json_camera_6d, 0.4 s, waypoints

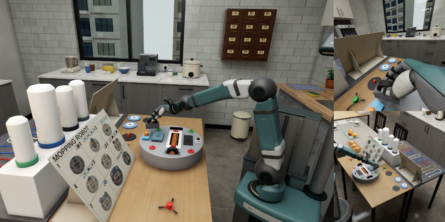R -77 45 1159, -73 66 16, -13 -37 92, 12, tips 15 32 124, 24 58 125, 6 59 125. Base. Camera 1495, 2 -93 -37
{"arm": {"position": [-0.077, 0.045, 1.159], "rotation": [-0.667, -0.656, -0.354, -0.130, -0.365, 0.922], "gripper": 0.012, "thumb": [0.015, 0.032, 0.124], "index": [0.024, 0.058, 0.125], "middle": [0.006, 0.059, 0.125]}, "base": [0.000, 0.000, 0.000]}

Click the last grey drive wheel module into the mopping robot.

{"arm": {"position": [0.057, 0.039, 1.220], "rotation": [-0.661, -0.722, -0.204, 0.109, -0.362, 0.926], "gripper": 0.000, "thumb": [0.018, 0.056, 0.115], "index": [0.021, 0.046, 0.120], "middle": [0.005, 0.047, 0.120]}, "base": [0.000, 0.000, 0.000]}
